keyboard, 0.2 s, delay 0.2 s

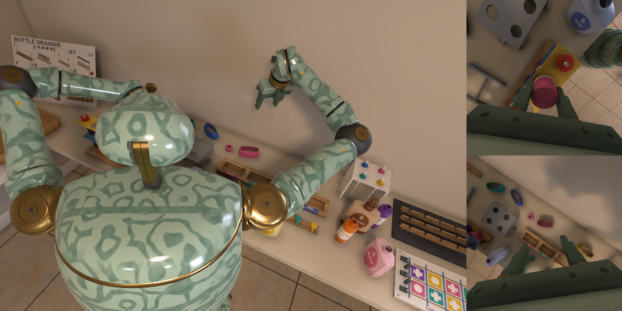R 165 569 773, -11 95 28, 94 0 35, 62. L -271 709 687, 0 100 0, -2 0 -100, 43. Base. Camera 902, 6 74 67, 100 -8 0

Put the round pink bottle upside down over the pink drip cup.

L> x4
